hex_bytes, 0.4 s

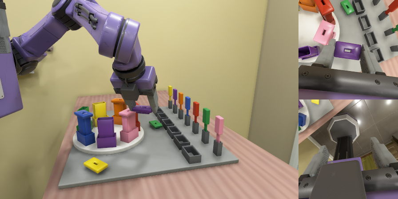R -272 -3 297, 0 100 0, -14 0 -99, 94. L -17 154 485, 18 81 56, 95 -1 -30, 54. Base. Camera 1174, 0 27 96, 100 1 0

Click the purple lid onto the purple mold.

8008008008008008000007A24297E2A3D8044ED8A5800800800
